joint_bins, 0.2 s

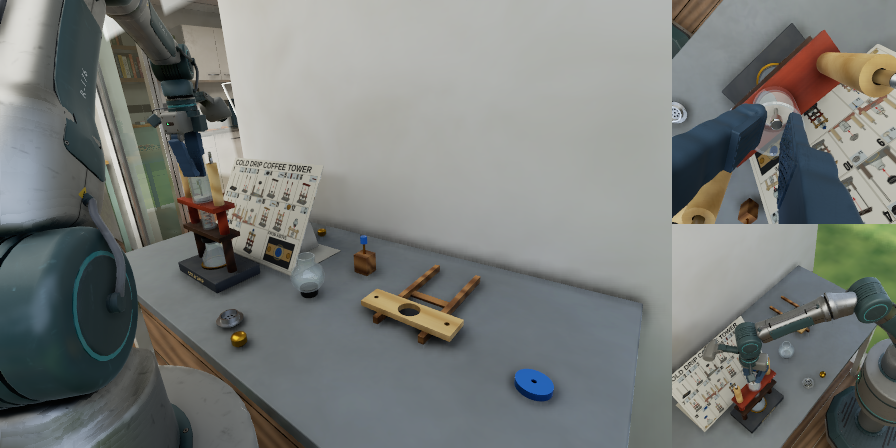R joints -41 34 74 0 69 111, 515 426 280, 4 3 -100, 94 35 5, 17. Torso joints 84. Base. Camera -23 -320 423, 79 51 -34, 52 -85 -7

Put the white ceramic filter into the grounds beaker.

128 125 125 128 134 128 72 128 128 128 128
